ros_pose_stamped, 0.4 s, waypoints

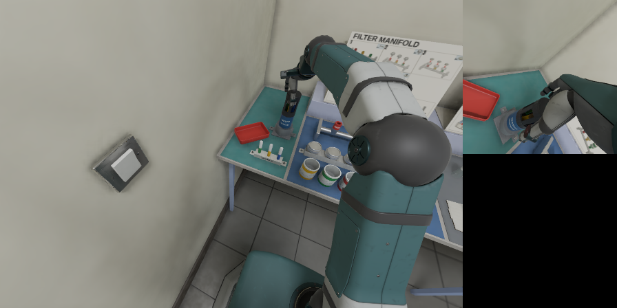R 670 264 214, 2 -4 -100, 90 43 0, 59, tips 15 -4 125, 15 98 126, 6 43 72. Base. Camera 9 206 616, 57 27 -78, 43 -90 0
pose: {position: {x: 0.6695, y: 0.2637, z: 0.2141}, orientation: {x: 0.532, y: 0.846, z: -0.010, w: 0.020}}
gripper: {position: 0.0592}
thumb: {thumb_x: 0.0149, thumb_y: -0.0040, thumb_z: 0.1246}
index: {index_x: 0.0146, index_y: 0.0977, index_z: 0.1256}
middle: {middle_x: 0.0063, middle_y: 0.0427, middle_z: 0.0717}
base: {forward: 0.0000, left: 0.0000, turn_left: 0.000}

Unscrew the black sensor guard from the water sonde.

pose: {position: {x: 0.6311, y: 0.2480, z: 0.2157}, orientation: {x: 0.560, y: 0.828, z: 0.000, w: -0.001}}
gripper: {position: 0.0581}
thumb: {thumb_x: 0.0149, thumb_y: -0.0038, thumb_z: 0.1247}
index: {index_x: 0.0147, index_y: 0.0969, index_z: 0.1256}
middle: {middle_x: 0.0063, middle_y: 0.0434, middle_z: 0.0735}
base: {forward: 0.0001, left: 0.0000, turn_left: 0.001}
